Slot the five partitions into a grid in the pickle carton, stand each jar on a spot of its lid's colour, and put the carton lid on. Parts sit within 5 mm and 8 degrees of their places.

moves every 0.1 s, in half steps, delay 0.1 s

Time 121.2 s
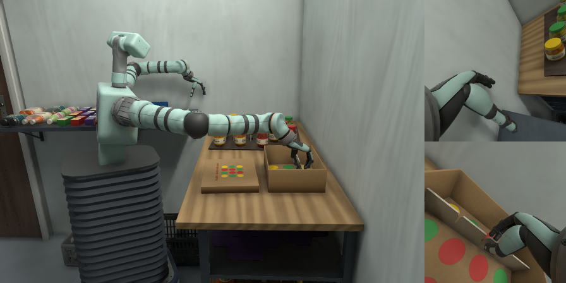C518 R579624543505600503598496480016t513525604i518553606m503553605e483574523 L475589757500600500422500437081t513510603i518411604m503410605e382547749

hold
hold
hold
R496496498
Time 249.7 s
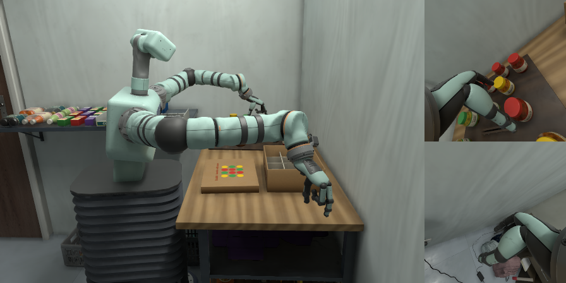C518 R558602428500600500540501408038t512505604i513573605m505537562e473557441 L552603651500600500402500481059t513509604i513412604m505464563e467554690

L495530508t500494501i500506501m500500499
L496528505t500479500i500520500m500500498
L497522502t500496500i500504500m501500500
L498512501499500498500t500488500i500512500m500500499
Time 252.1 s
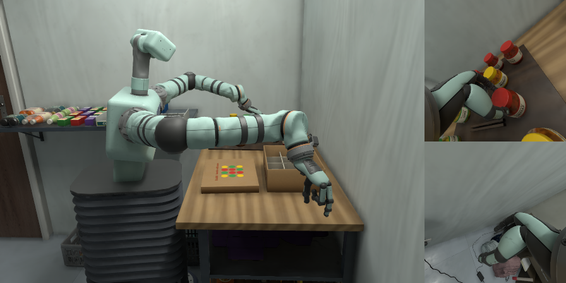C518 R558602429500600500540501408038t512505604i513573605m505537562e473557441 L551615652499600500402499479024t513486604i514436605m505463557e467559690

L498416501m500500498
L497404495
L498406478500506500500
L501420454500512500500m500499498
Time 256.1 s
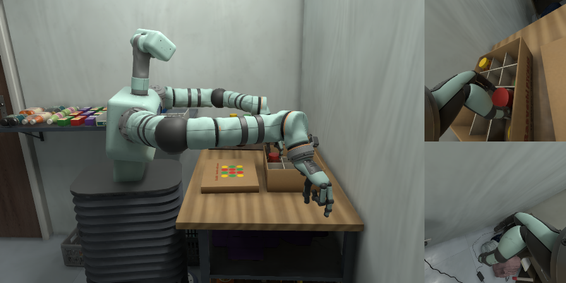C518 R558602428500600500540501408038t512505604i513573605m505537562e473557441 L556617557500600500436500577026t515487604i513435605m505462553e505574640

Lt500501500i501498500
L497492502t500502500i501498500
L498470504t500505500i501494500m500500501
L498446511t499507500i499493500m500501505
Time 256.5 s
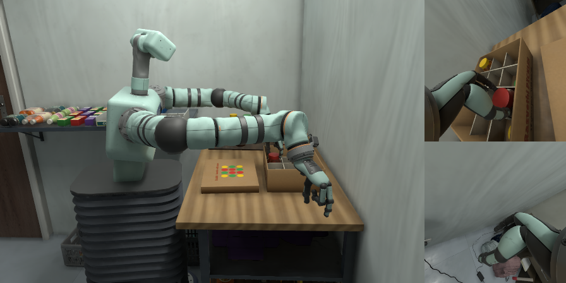C518 R558602428500600500540501408038t512505604i513573605m505537562e473557441 L556615558500600500436500577030t514489605i514433605m505462553e505573640

L499440543500498500500t499505500m500500505
L502450577500494500500m500500505
L503472598500494500500t499501500m500500505
L502490608500494500500
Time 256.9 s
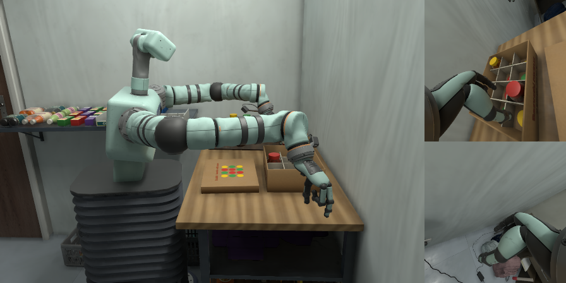C518 R558602428500600501540501408038t512505604i513573605m505537562e473557441 L557605569500600500434500575038t513495605i513426605m505463558e503567647

L503498609500492500500m500501503e466498574
L505498608500492500500
L503496609501492502500m500500501
L503498609501492502500
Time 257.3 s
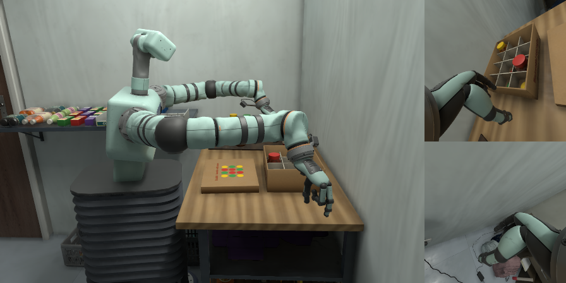C518 R558602428500600500540501408038t512505604i513573605m505537562e473557441 L558604593500600500430500571038t513495605i513426605m505464562e495567664

L503498609500492500500
L503498609500492500500
L505498608500492500500
L505498608500492500500
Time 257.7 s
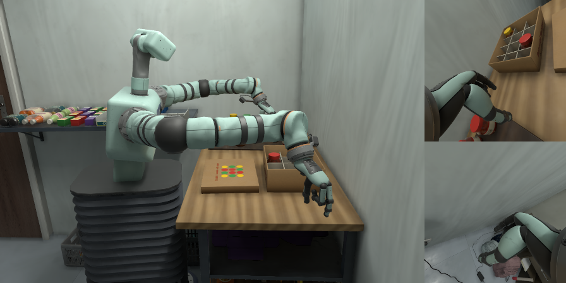C518 R558602428500600500540501408038t512505604i513573605m505537562e473557441 L559604617500600500426500567038t513495605i513426605m505463562e485567677

L503498609501492502500
L502498608501492502500
L504496607500492500500
L505498608500492500500
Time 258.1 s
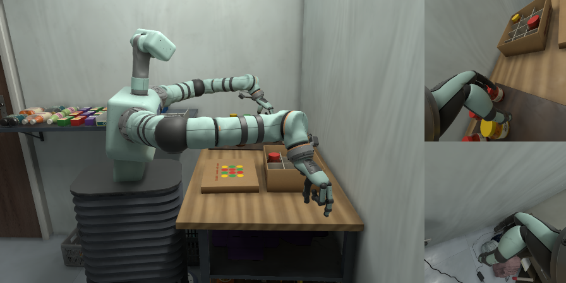C518 R558602428500600500540501408038t512505604i513573605m505537562e473557441 L560605642500600500422500562038t513495605i513426605m505463562e477567685

L503498609502492499500
L502498608502492499500
L503502605500492500500
L503512598500492500500e500504500
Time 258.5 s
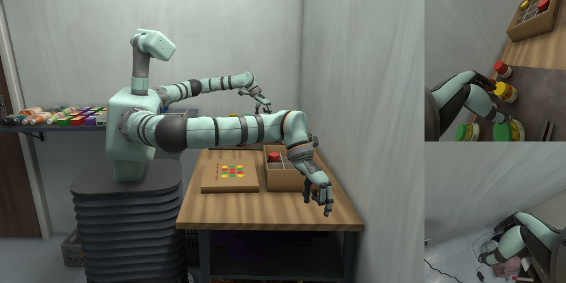C518 R558602429500600500540501408038t512505604i513573605m505537562e473557441 L561605666500600499418500557038t513495605i513426605m505463562e472568689

L503524567
L501532535
L499522513
hold
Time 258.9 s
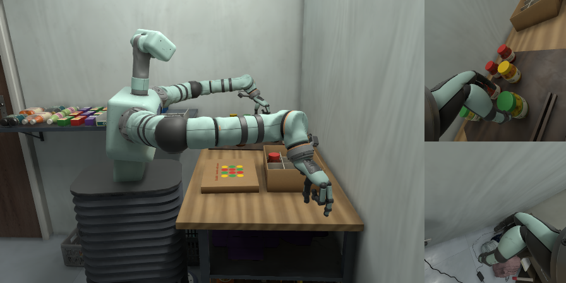C518 R558602429500600500540500408038t512505604i513573605m505537562e473557441 L562611679500600499417500555038t513495605i513426605m505463562e471570689

hold
hold
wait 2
L499498498
hold
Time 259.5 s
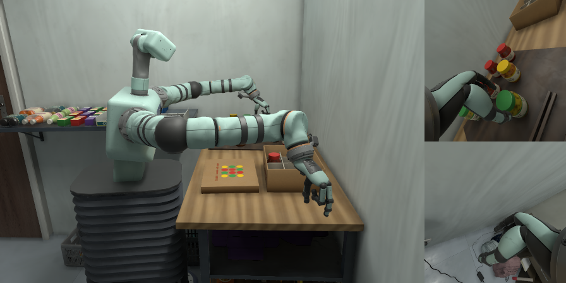C518 R558602429500600500540500408038t512505604i513573605m505537562e473557441 L562611679500600499417500555038t513495605i513426605m505463562e471570689

hold
L496506498502498499500t500498500i500503500
L496516498t500496500i500505500
L497518499
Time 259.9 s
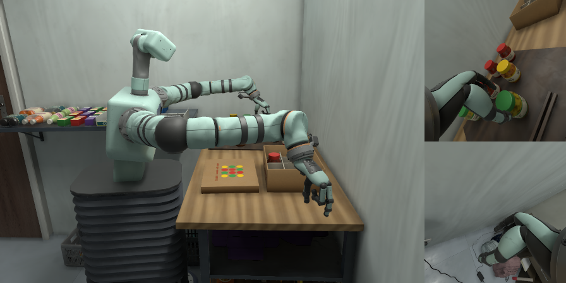C518 R558602429500600500540501408038t512505604i513573605m505537562e473557441 L562612678500600500416500555038t513495605i513427605m505463562e471571689

L497514499t500496500i500505500
L497506499t500497500i500505500
Lt500497500i500505500
Lt500496500i499500500
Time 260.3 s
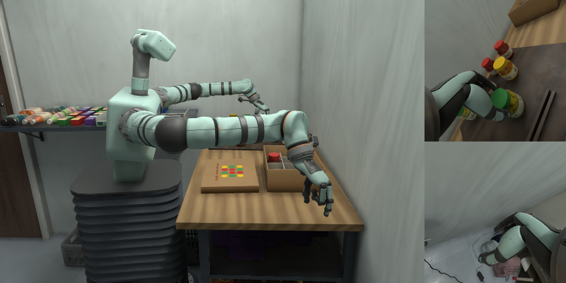C518 R558602429500600500540500408038t512505604i513573605m505537562e473557441 L562616678500600500416500554030t513491605i513433605m505463562e471572689

Lt500496500i500499500
L498498501t500496500
Lt500496500
Lt500494499i500507499m500500499
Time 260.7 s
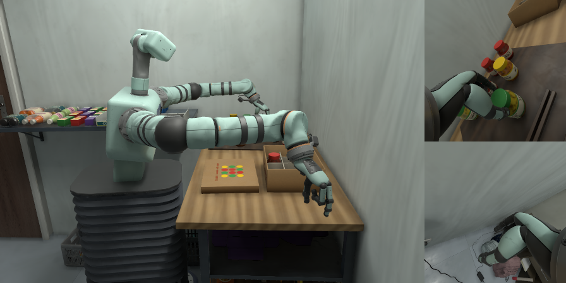C518 R558602429500600500540500408038t512505604i513573605m505537562e473557441 L562616678500600500416500554027t513488605i513433605m505463562e471572689

Lt500487498i501515498m500500497
Lt501482496i502520496
L497492499t501482496m500500497
L496470500t501480496i502520496m500500497
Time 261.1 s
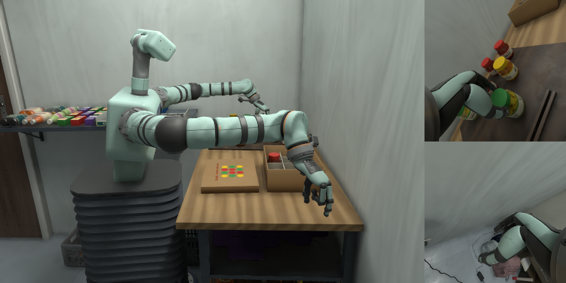C518 R558602429500600500540500408038t512505604i513573605m505537562e473557441 L562616678500600500416500554024t513486604i513435605m505463560e471573689

L497442499
L497418499m500500497
L497406495
L494406480
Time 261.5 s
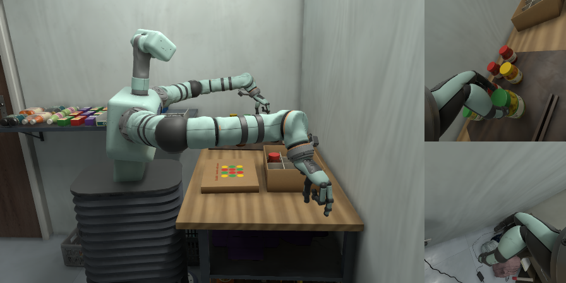C518 R558602429500600500540500408038t512505604i513573605m505537562e473557441 L562605678500600500416500554024t513485605i512435605m505463557e471568689

L494418461500502500500m500500498
L494450431500504500500
L493482407500506500500e507488493
L492496398500508500500m500499498
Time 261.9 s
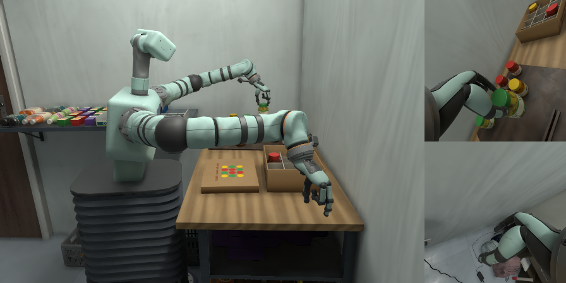C518 R558602429500600500540500408038t512505604i513573605m505537562e473557441 L562589669500600500417500556024t513485605i512435605m505463555e472561688

L490498395498508501500
L488500396498506501500
L489498398500506500500
L491498397500508500500
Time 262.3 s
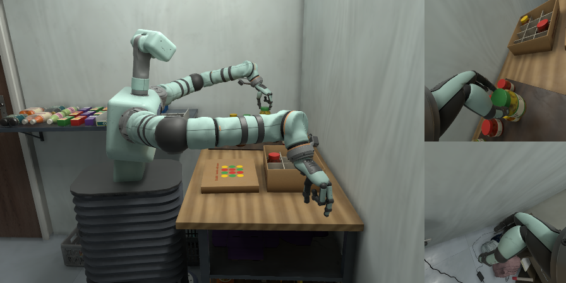C518 R558602429500600500540500408038t512505604i513573605m505537562e473557441 L560590646500600501420500560024t513485605i512435605m505462553e475560685

L491498397497508499500
L492500398497506499500
L490498399500506500500
L489498398500508500500
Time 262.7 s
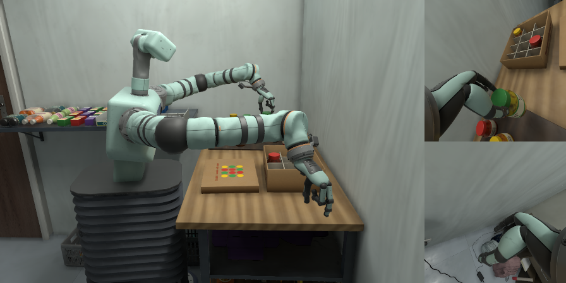C518 R558602428500600500540500408038t512505604i513573605m505537562e473557441 L559590623500600500423500564024t513485605i512435605m505462553e483561679

L489498398499508498500
L490500399499506498500
L490500399500506500500e541494441
L492498398500508500500e538494438
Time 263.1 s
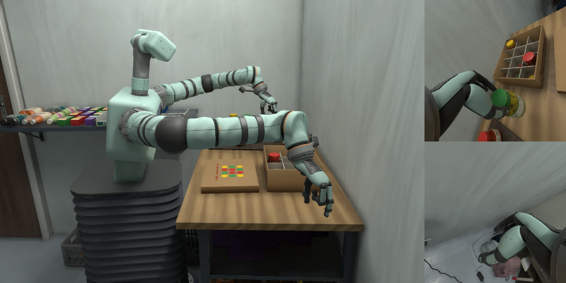C518 R558602428500600500540501408038t512505604i513573605m505537562e473557441 L558591600500600501426500568024t513485605i512435605m505462553e492560669

L490498399497508499500e538496433
L490498399497506499500
L490498399499506498500
L490498399500506500500
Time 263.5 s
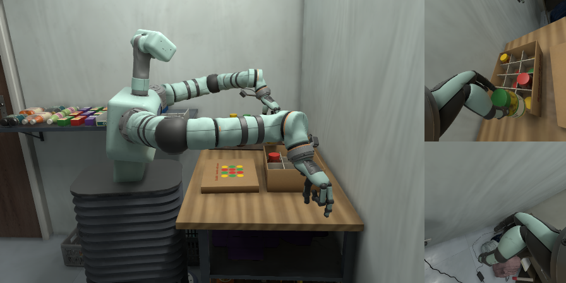C518 R558602428500600500540501408038t512505604i513573605m505537562e473557441 L557592577500600500430499572024t513485605i512435605m505462553e500558654

L490498399499506498500
L490498402499508498500
L490498407
L492498424499504498500
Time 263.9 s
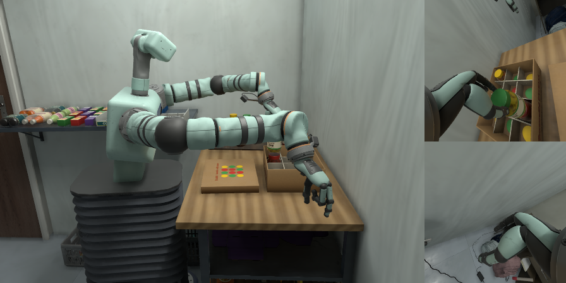C518 R558602428500600500540501408038t512505604i513573605m505537562e473557441 L555593554500600501434499575024t513485605i512435605m505462553e505558636

L494498449499504498500
L495496477
hold
L498494504
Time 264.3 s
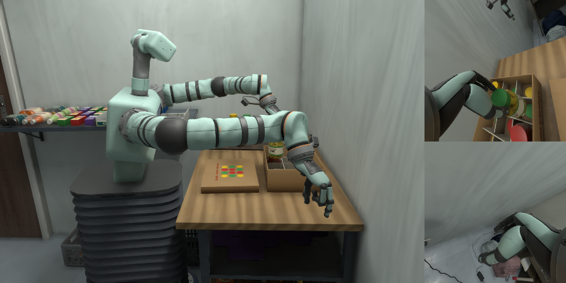C518 R558602428500600500540501408038t512505604i513573605m505537562e473557441 L554593541500600501436499577024t513485605i512435605m505462553e506558625

hold
L497498502
L494516502
L495534503
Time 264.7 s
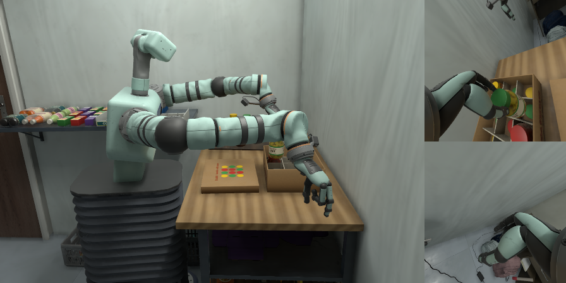C518 R558602428500600500540501408038t512505604i513573605m505537562e473557441 L554593541500600501436500577024t513485605i512435605m505462553e506558625

L496546505
L497552502
L497554502
L497552502
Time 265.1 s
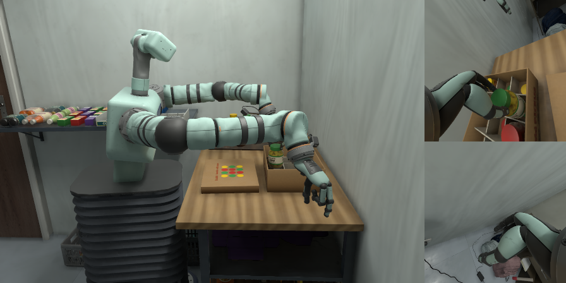C518 R558602428500600500540501408038t512505604i513573605m505537562e473557441 L554604541500600501436500577024t513485605i512435605m505462553e507564626

L497546502
L497534502
L497516502
L497502502
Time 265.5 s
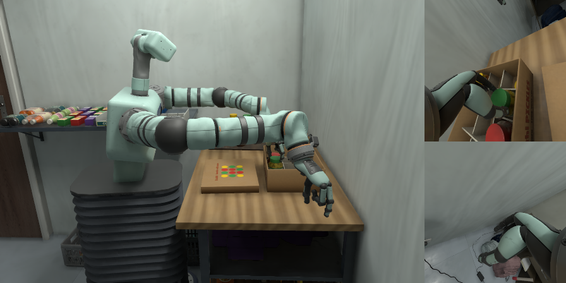C518 R558602428500600500540501408038t512505604i513573605m505537562e473557441 L554615541500600501436500577024t513485605i512435605m505462553e507571626

hold
hold
hold
hold
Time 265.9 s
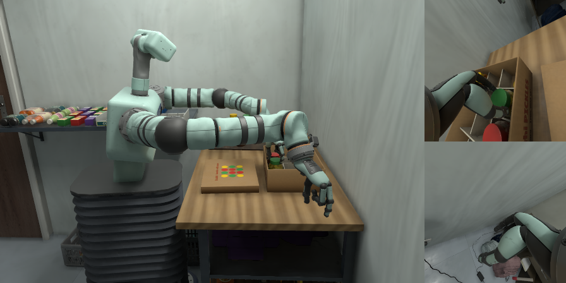C518 R558602428500600500540501408038t512505604i513573605m505537562e473557441 L554616541500600501436500577024t513485605i512435605m505462553e507571626

L498494504
L496494505
hold
hold
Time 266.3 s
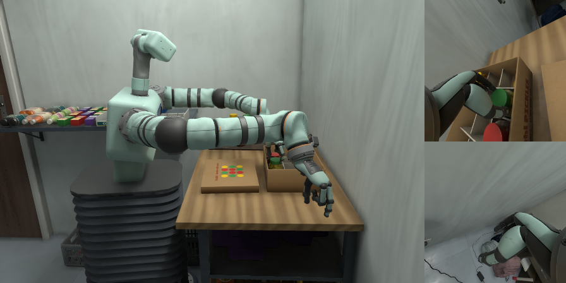C518 R558602428500600500540501408038t512505604i513573605m505537562e473557441 L554616541500600501436500577024t513485605i512435605m505462553e507571626

hold
L497500502t500490499i501510499
L496502500t501500500i500501500
L496500500t500501500i500499500
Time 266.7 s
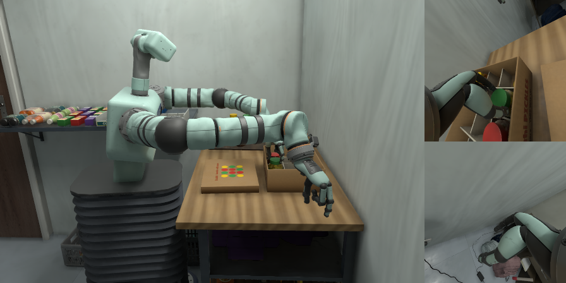C518 R558602428500600500540501408038t512505604i513573605m505537562e473557441 L554616542500600501436500577025t513486605i512435605m505462553e507571626

L497498502500502500500t500501500i500499500
Lt500501500i500498500
L498492501t500502500i500497500
L498468504t500509500i501492500m500501503
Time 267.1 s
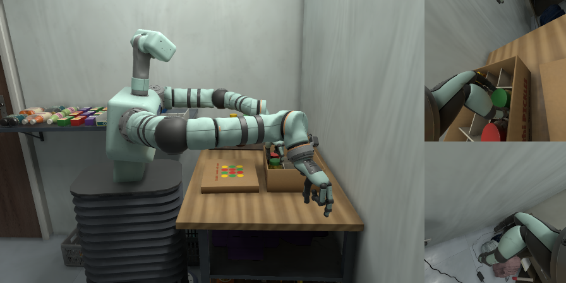C518 R558602428500600500540501408038t512505604i513573605m505537562e473557441 L554617541500600501437499578028t513488605i512433606m505462553e507572626

L498444511500498500500t500507500i501494500m500500505
L495442541500494500500i500496500m500500505
L493450575500492500500m500500505
L494470599498488501500m500500504e487478584
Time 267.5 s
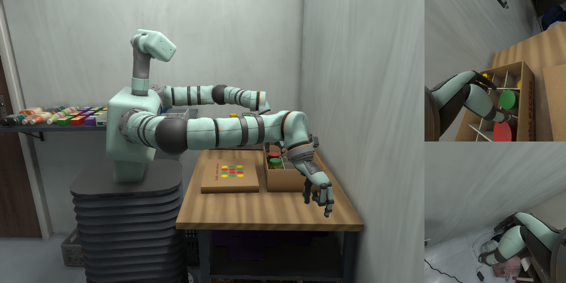C518 R558602428500600501540501408038t512505604i513573605m505537562e473557441 L554608545500600501435500576038t513495605i513427606m505463557e507567630

L494488610498486501500m500501504
L493498611500486500500
L492500610501486502500
L493498609501486502500t500499500
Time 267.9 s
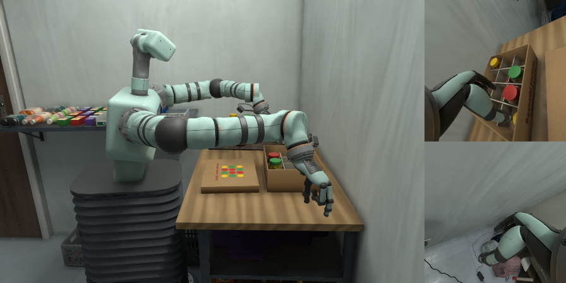C518 R558602429500600500540501408038t512505604i513573605m505537562e473557441 L553604568501600500428501569038t513496605i512426606m505464562e502563650

L494498610501486502500
L493500611501484502500
L493500611500484500500
L494498610500486500500
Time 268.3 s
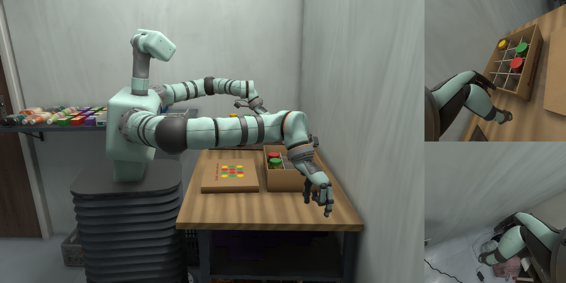C518 R558602428500600501540501408038t512505604i513573605m505537562e473557441 L551604592500600500421500561038t513495605i512426606m505464562e492563668

L494498610501486502500
L493498609501486502500
L493498609500486500500
L493498609500486500500
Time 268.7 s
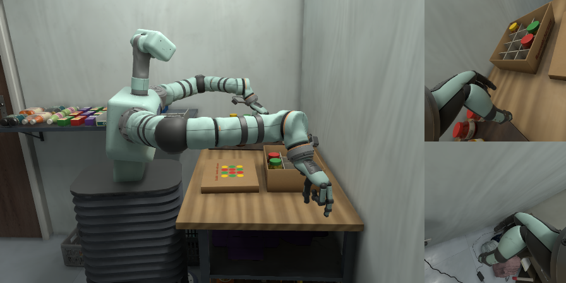C518 R558602428500600500540501408038t512505604i513573605m505537562e473557441 L550604616500600500414500552038t513495605i512426606m505464562e480562682

L493498609501486502500
L495498608503486501500
L495498608502484499500
L492498607500484500500
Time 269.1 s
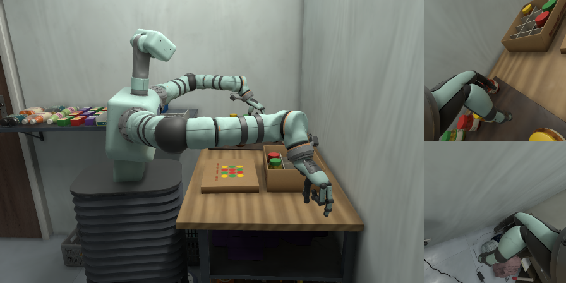C518 R558602428500600500540501408038t512505604i513573605m505537562e473557441 L549605640500600500409500542038t513495605i512426606m505464562e467560691

L492496607500486500500
L495498608500486500500
L495498608500486500500
L495498608500486500500e477490505
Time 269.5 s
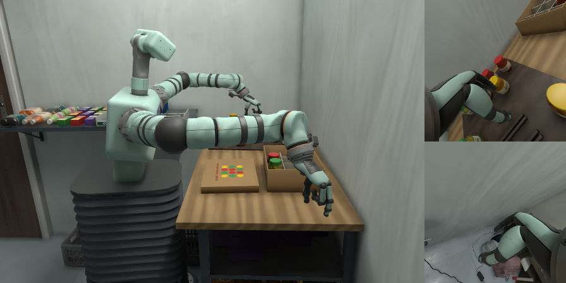C518 R558602429500600500540501408038t512505604i513573605m505537562e473557441 L548605664500600499405500532038t513495605i512426606m505464562e456559695

L492498607503484501500
L492496607502484499500
L494498606500486500500
L494498606500486500500
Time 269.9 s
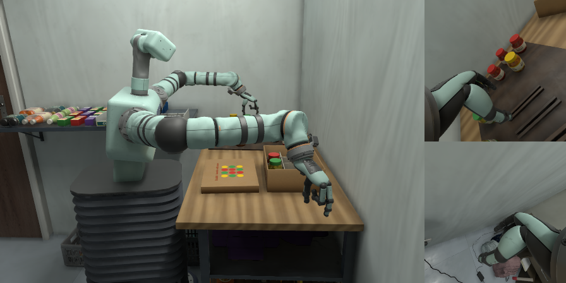C518 R558602429500600500540501408038t512505604i513573605m505537562e473557441 L547605688500600499402500521038t513495605i512426606m505464562e451557697

L494498606502486499500
L493504604503486501500
L493510597503486501500
L495526567
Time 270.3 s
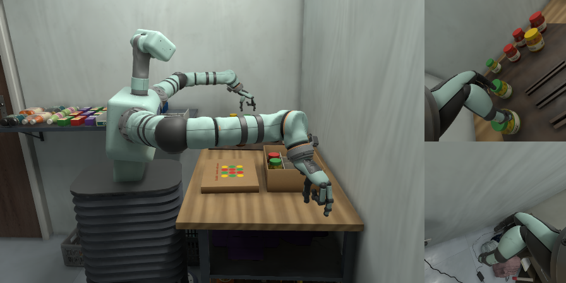C518 R558602429500600500540500408038t512505604i513573605m505537562e473557441 L546605712500600499401500510038t513495605i512426606m505464562e453560697

L498534534502496499500
L499522513
hold
hold
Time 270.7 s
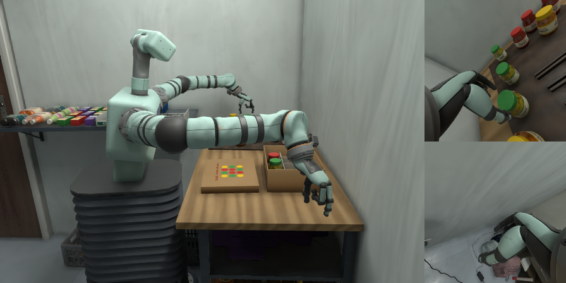C518 R558602429500600500540500408038t512505604i513573605m505537562e473557441 L546611722500600499400500506038t513495605i512426606m505464562e455564696

L498496497
hold
hold
L498498497
L500498496
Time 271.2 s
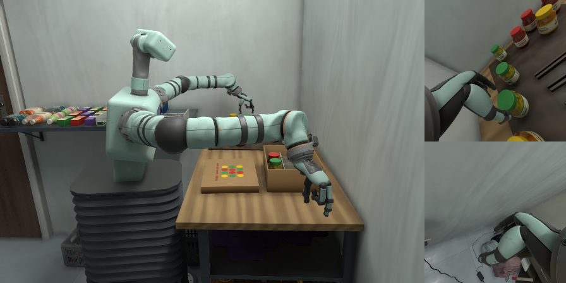C518 R558602429500600500540500408038t512505604i513573605m505537562e473557441 L546611722500600500400500506038t513495605i512426606m505464562e455564696

hold
hold
L495506496i501501500
L494516494498500501500t500497500i501504500
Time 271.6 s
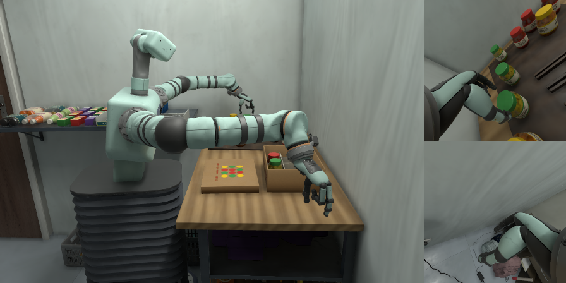C518 R558602429500600500540500408038t512505604i513573605m505537562e473557441 L546611721500600500400500506038t513495605i512426606m505464562e455564696

L495516496i500504500
L497512499t500497500i500504500
L497506499t500497500i500504500
Lt500497500i500504500
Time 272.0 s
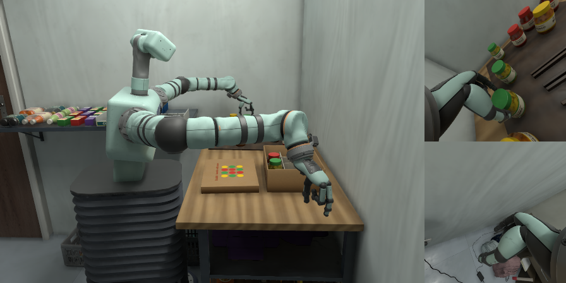C518 R558602429500600500540500408038t512505604i513573605m505537562e473557441 L545615721500600499400500506033t513493605i513430606m505464562e455565696

Lt500497500i500505500
Lt500496500i500505500
Li500500499
Lt500496500i500499500
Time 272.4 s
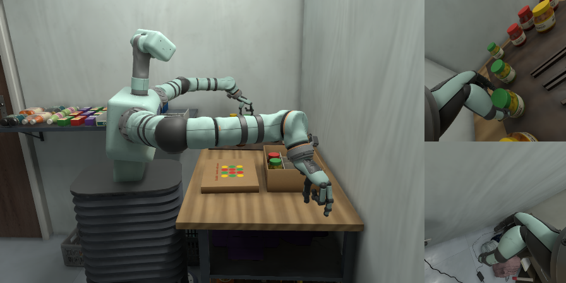C518 R558602429500600500540500408038t512505604i513573605m505537562e473557441 L545616721500600499400500506028t513489605i513434606m505464562e455565696

Lt500497499i500505499
Lt500491499i501513499m500500498
Lt501484497i502520496m500500497
L497492499t501482497i502520496
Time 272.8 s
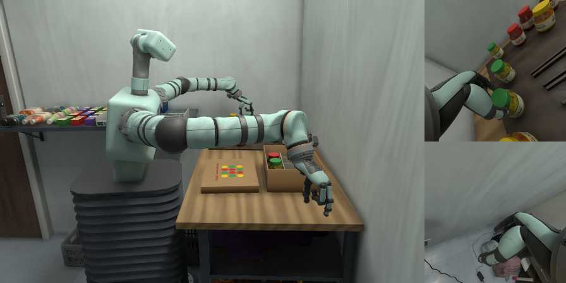C518 R558602429500600500540500408038t512505604i513573605m505537562e473557441 L545616721500600499400500506025t513487604i513435605m505464562e455565696

L497470499t501480496i502520496m500500497
L497440499m500500497
L496418498t501479496
L497404495i502519495m500500497e508466495
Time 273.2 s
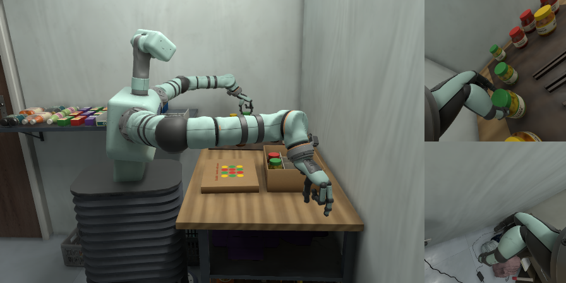C518 R558602429500600500540500408038t512505604i513573605m505537562e473557441 L545610721500600499400500506024t513487605i513437606m505464558e455563696

L502404477e509466492
L507418455e505470492
L510450427t501480496m500500498
L514480406
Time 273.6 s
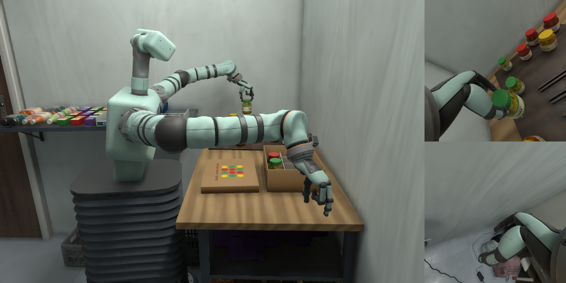C518 R558602429500600500540500408038t512505604i513573605m505537562e473557441 L546591716500600499400500506024t513487605i513437605m505464555e455556695

L515496398
L516498395500502500500m500499499
L515498393
L515498393
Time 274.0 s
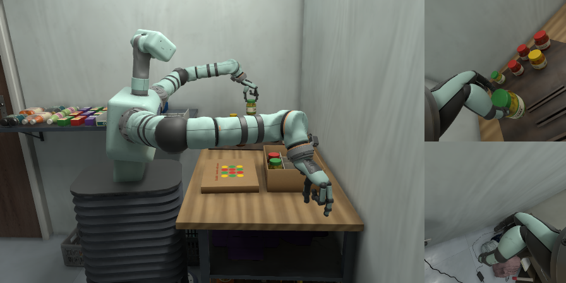C518 R558602429500600500540500408038t512505604i513573605m505537562e473557441 L550589694500600500400500506025t513487605i513437605m505463553e454554695

L516496395
L517498397
L516498395
L514498396499502498500
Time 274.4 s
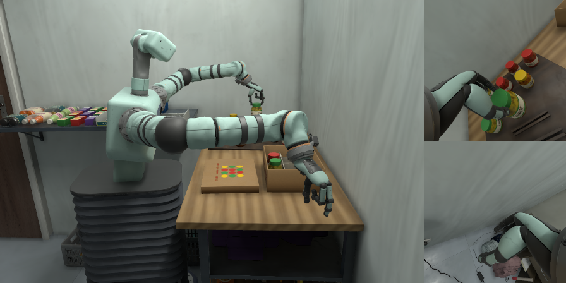C518 R558602429500600500540500408038t512505604i513573605m505537562e473557441 L555590671500600500400500506025t513487605i513437605m505463553e461554693

L514498396e549496473
L515498398498502501500
L515496398
L516498395
